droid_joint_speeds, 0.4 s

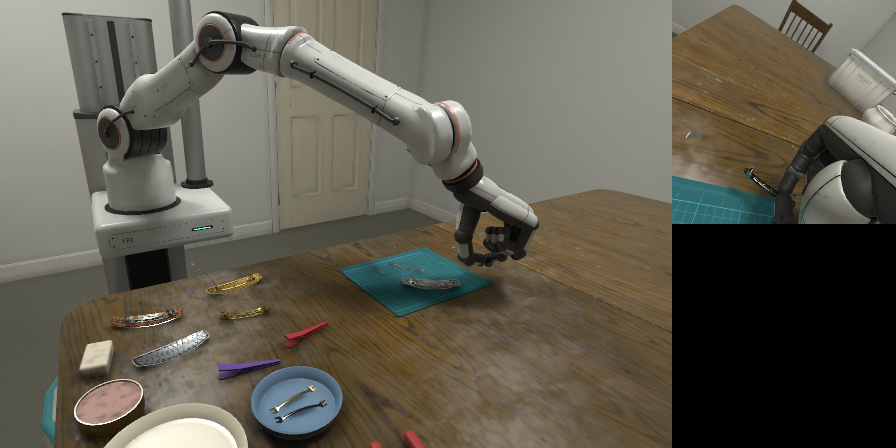R joints -31 53 60 25 50 -76, 675 510 32, -3 4 -100, 32 95 3, 0, tips 24 56 154, 27 75 156, 9 62 92, -15 58 82, -31 58 75. Torso joints 394. Camera 1123 -87 368, -80 48 -35, 51 86 2

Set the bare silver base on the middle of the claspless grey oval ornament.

[0.00, -0.01, 0.01, 0.00, 0.00, 0.00, 1.00, 0.000, 0.000, 0.000, 0.000, 0.000, 0.000, 0.000, 0.000, 0.000, 0.000, 0.000, 0.000, 0.000, 0.000, 0.000, 0.000]
